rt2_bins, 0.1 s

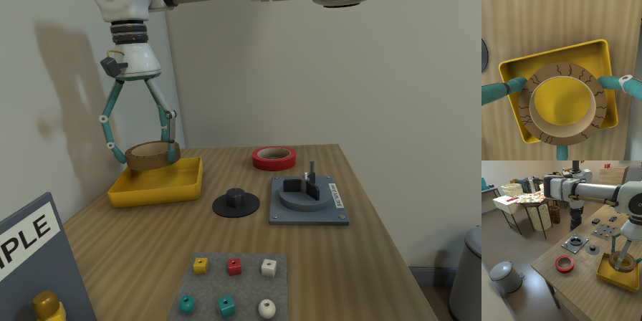R 711 24 86, 1 0 -100, 99 15 0, 99, tips 0 -55 199, 49 29 200, -48 29 200. Base. Camera 184 258 270, 70 -62 -37, -68 -73 -8

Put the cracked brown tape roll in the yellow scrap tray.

0 127 128 125 128 129 128 132 128 128 128 128 128 128 128 128 128 128 128 128
